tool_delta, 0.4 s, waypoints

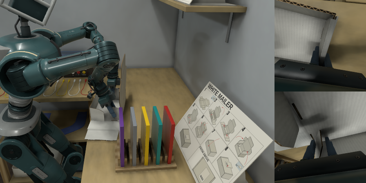R -108 629 1023, 42 91 -3, 7 -1 100, 30. L -135 635 1231, 1 100 -1, 5 1 100, 9. Base. Camera 664, 1 44 90, 100 -2 0

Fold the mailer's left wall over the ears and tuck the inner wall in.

R518458491483499508493 L501491463481501501498 B500500500
